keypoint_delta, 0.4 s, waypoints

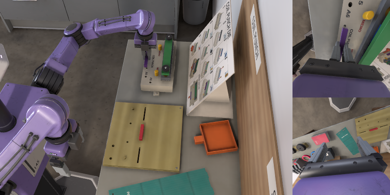R -250 794 390, 1 100 1, 23 -1 97, 94. L -58 1077 1017, -1 100 -1, 99 1 -11, 13. Base. Camera 1148, -5 81 59, 100 6 0

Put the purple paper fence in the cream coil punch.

R500500501500499497498502498 L501511508489500505513500502 B500500500
